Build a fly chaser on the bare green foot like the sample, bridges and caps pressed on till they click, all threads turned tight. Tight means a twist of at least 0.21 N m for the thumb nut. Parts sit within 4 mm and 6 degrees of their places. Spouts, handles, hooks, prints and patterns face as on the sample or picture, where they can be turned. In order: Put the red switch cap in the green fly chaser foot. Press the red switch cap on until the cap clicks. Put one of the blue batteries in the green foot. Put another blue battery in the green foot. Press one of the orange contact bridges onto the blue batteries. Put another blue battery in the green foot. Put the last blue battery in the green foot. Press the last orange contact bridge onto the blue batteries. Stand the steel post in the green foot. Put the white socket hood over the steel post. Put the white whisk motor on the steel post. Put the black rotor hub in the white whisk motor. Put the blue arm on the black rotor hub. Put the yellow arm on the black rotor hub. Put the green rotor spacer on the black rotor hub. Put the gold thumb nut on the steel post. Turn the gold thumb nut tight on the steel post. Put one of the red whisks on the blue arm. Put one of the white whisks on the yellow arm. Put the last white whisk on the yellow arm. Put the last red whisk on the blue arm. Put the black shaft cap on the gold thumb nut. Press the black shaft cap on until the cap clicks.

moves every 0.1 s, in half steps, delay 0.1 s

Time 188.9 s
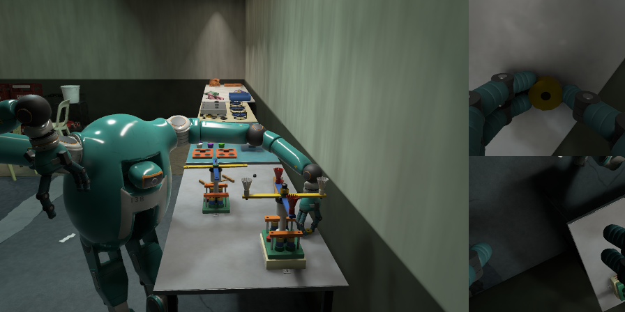C516 R399589458514598516531480593097t500442646i512556647m488557646e320551464 L577666569499600500588501547021t500520646i512483647m488480647e526584618

L500410500t500488496i500509497m500510498
L500400500m500510497
L500406500t500487495i500511496m500511496
L502428500t500485494i500512496m500512496
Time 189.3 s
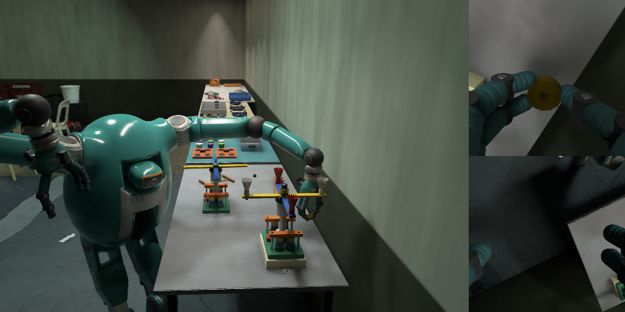C516 R399589458514598516531480593097t500442646i512556647m488557646e320551464 L577648569499600500588501547020t500519645i512483647m488480647e526576621

L500454498t500484494m500513496
L500478498
L500494500
hold
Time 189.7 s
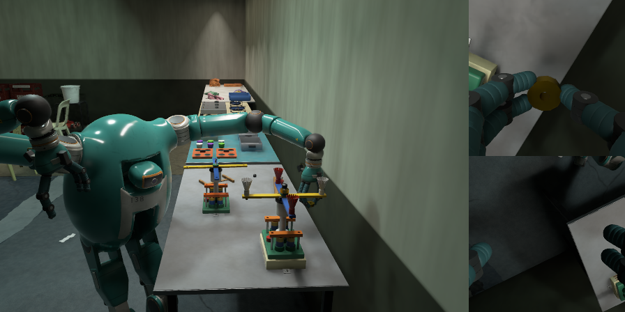C516 R399589458514598516531480593097t500442646i512556647m488557646e320551464 L577637569499600500588501547019t500518645i512483646m488481647e526571622

hold
B499501500
B495505501
B489509502
B483514502
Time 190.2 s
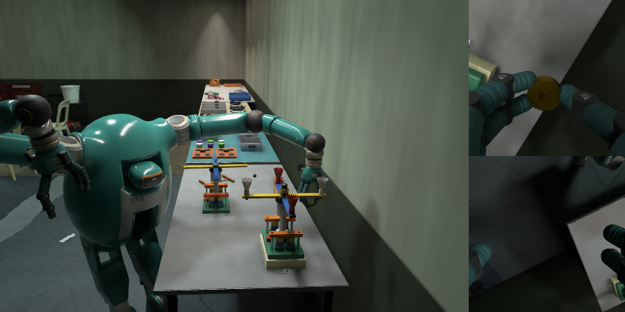C516 R399589459514598516531480593097t500442646i512556647m488557646e320551465 L577637569499600500588501547019t500518645i512483647m488481647e526571623

B478519503
B473524504
B469527505
B465530505
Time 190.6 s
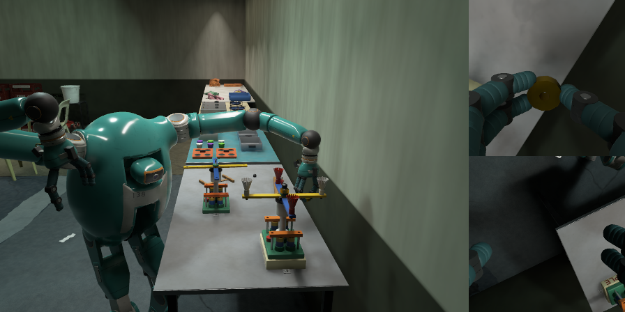C516 R398589471514598517530480593097t500442646i512556647m488557646e320551476 L575637583499600500588501548019t500518645i512483647m488481647e524571636

B462532506
B460534506
B459536506
B458537506
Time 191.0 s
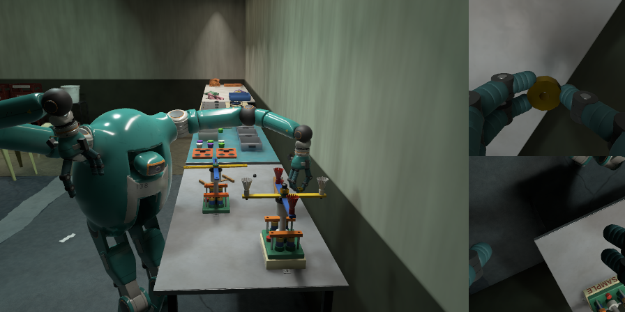C516 R397589493513598517528480594097t500442646i512556647m488557646e318551496 L572637608499600500587501550019t500518645i512483647m488481647e519571660

B458536506
B458535506
B460534506
B462533506
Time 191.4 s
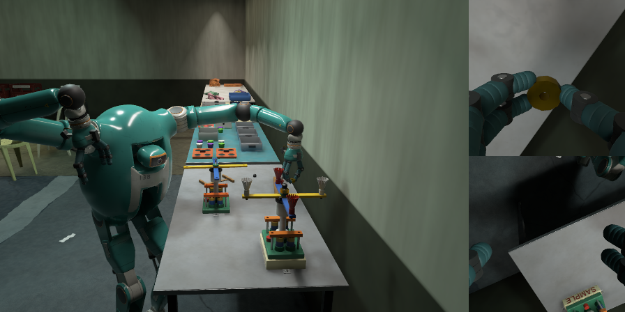C516 R395589517513598517526480594097t500442646i512556647m488557646e317551519 L568637636499600500586501551019t500518645i512483647m488481647e515571686

B465530505
B469527505
B474523504
B478519503
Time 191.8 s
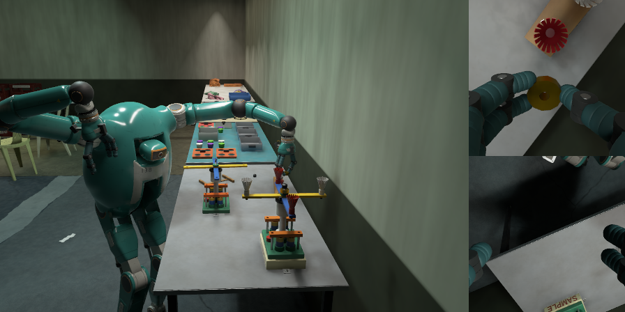C516 R394588538513598517525480595097t500442646i512556647m488557646e315551538 L564637659499600500585501553019t500518645i512483647m488481647e510571709

B483514503
B489509502
B495505501
hold
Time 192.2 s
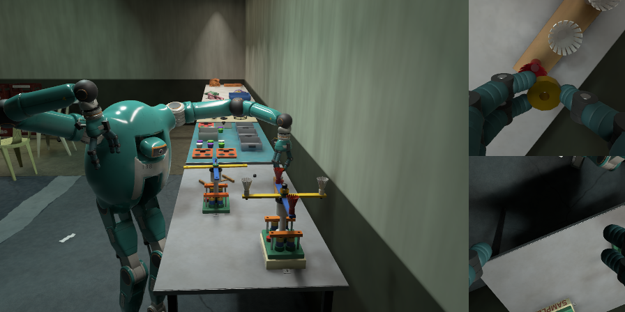C516 R392588548512598517524481595097t500442646i512556647m488557646e314551547 L562637671499600500585501553019t500518645i512483647m488481647e508571720

hold
hold
hold
hold
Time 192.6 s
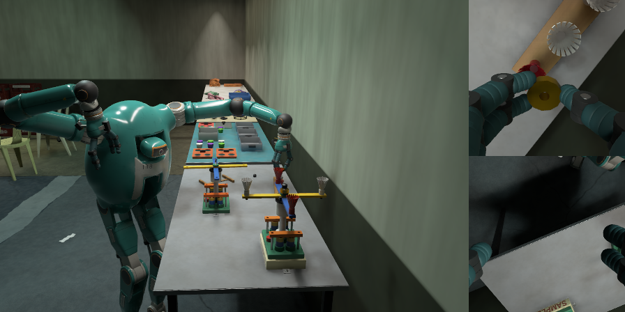C516 R393589548512598517524480595097t500442646i512556647m488557646e314551548 L562637671499600500585501553019t500518645i512483647m488481647e508571720

hold
hold
hold
R504502499500502500500
R512506498500506498500
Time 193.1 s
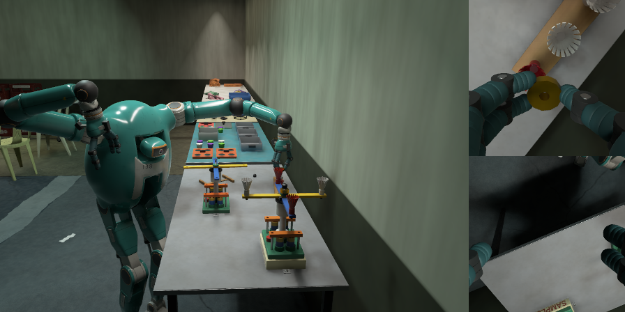C516 R393589548512598517524480595097t500442646i512556647m488557646e314551548 L562637671499600500585501553019t500518645i512483647m488481647e508571720

R521512494501512496500
R531518492503518493500
R543524490505524493500
R555528488504528491500
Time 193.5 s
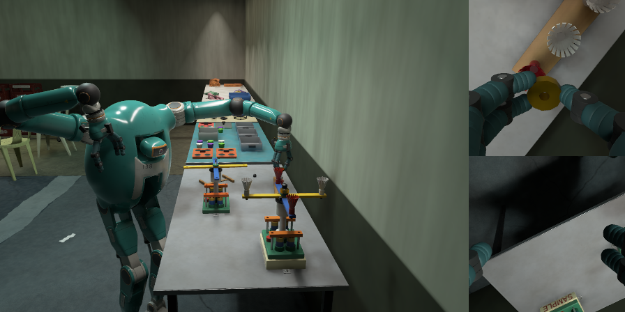C516 R397591547517597517531479592097t500442646i512556647m488557646e315552547 L562637671499600500585501553019t500518645i512483647m488481647e508571720

R565534486506532489500
R570538485508538486500
R577542486509542484500e527512483
R583546489513544483500e531510482
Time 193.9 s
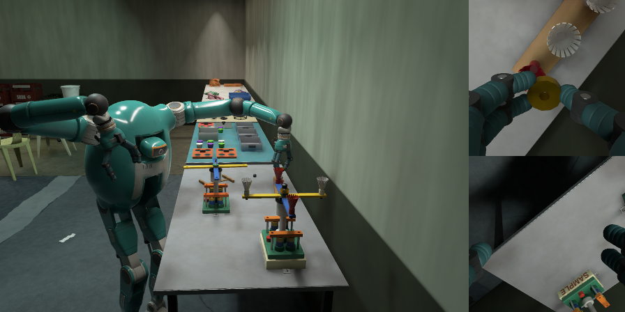C516 R411598544528595516551471581097t500442646i512556647m488557646e321555542 L562637671499600500585501553019t500518645i512483647m488481647e508571720

R588548494515546481500e537512481
R591552497519548480500e537514481
R594554501523546480500e543518480
R593552507527546479500e545522479
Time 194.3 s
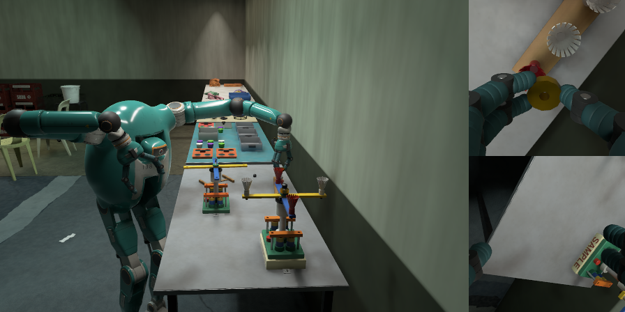C516 R430609542545588514570455555097t500442646i512556647m488557646e330558538 L562637671499600500585501553019t500518645i512483647m488481647e508571720

R590554516531544478500e545522481
R588552524534542477500e548524483
R584548535538538477500e552520486
R574550545545534477500e553522488
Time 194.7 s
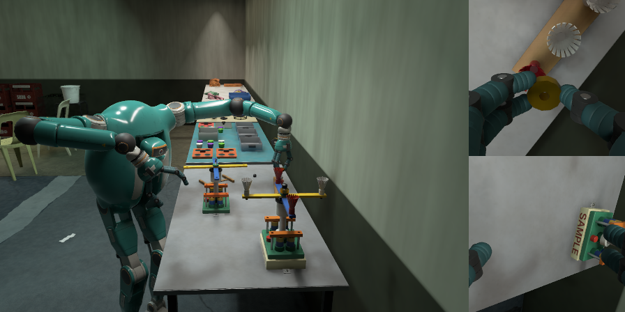C516 R451620545563576515574435518098t500442646i512556647m488557646e341562533 L562637671499600500585501553019t500518645i512483647m488481647e508571720

R567542555547528477500e551524491
R557540565551522480500e553524492
R546534571554516484500e552522494
R533532577557512487500e552524496
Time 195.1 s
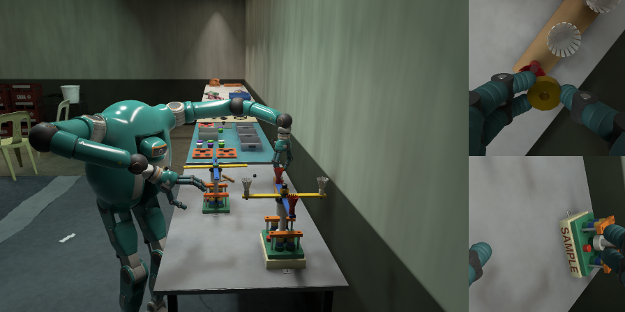C516 R466630557578558523563425478098t500442646i512556647m488557646e353567531 L562637671499600500585501553019t500518645i512483647m488481647e508571720

R522524583559506489500e549522499
R509522584558500493500e549522501
R498520586558496497500e547522503
R491510581557492500500e544518506
